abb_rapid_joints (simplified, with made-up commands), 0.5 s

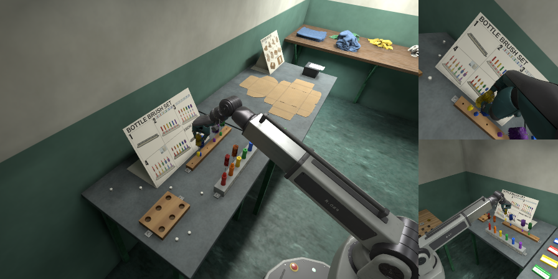R joints 8 104 184 9 -68 -15, 795 -58 186, 0 -1 -100, 99 11 0, 0, tips 16 41 122, 14 75 123, 6 35 82, -8 29 70, -16 30 60. Torso joints 503. Base. Camera 353 583 874, 39 -64 -66, -82 -57 6
MoveAbsJ [7.6,104.2,183.5,8.8,-68.4,-14.8], v10, fine, tool0;
g_MoveTo 0.0;
Set_thumb [15.7,41.3,121.8];
Set_index [14.1,74.6,122.8];
Set_middle [6.2,34.8,82.3];
Set_ring [-8.1,28.8,69.7];
Set_little [-16.3,30.1,60.2];
Set_torso [503.4];
Set_base [0.0,0.0,0.0];

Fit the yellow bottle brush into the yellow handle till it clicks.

MoveAbsJ [13.7,110.4,110.4,6.3,-74.1,-10.1], v600, fine, tool0;
Set_thumb [18.6,68.9,106.6];
Set_index [18.4,51.1,118.0];
Set_middle [6.7,33.8,77.5];
Set_ring [-8.0,28.1,64.8];
Set_little [-16.4,31.2,57.7];
Set_base [-0.1,0.1,0.0];
